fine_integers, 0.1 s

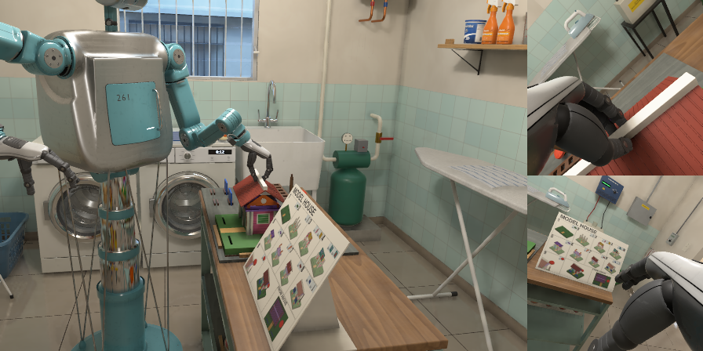R 337 -431 1130, 16 36 -92, 88 38 30, 96, tips 15 -12 123, 21 106 124, 4 106 125. L 428 268 1013, 2 1 -100, -70 -71 -2, 9, tips 15 -34 124, 24 -57 125, 6 -58 125. Base. Camera 1279 -980 1450, -53 80 -27, 83 56 4
33684,-43084,113044,-16015,-25570,-6148,9600,1504,-1203,12307,2118,10565,12424,407,10635,12532,42834,26759,101308,-28920,11891,-327,870,1524,-3385,12356,2417,-5745,12509,595,-5765,12453,0,0,0

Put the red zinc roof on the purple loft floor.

33671,-43083,113052,-16016,-25570,-6150,9600,1500,-1198,12309,2123,10560,12426,403,10630,12534,42885,26817,100624,-28916,11893,-336,0,1718,-5108,11731,2172,-4850,12151,550,-4984,12081,-5,-20,2
